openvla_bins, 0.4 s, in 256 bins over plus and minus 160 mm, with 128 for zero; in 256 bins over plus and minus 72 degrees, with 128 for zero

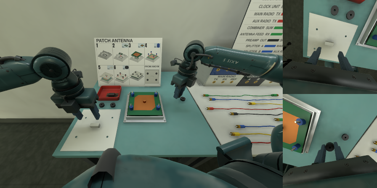R 186 3 474, 0 74 67, 80 -40 45, 27. L -201 84 359, 0 74 67, 100 -1 0, 56. Base. Head -16 42. Camera 1195, 0 -74 -67

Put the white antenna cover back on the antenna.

128 128 128 128 128 128 46 126 133 136 128 128 128 130 128 128 128 128 128
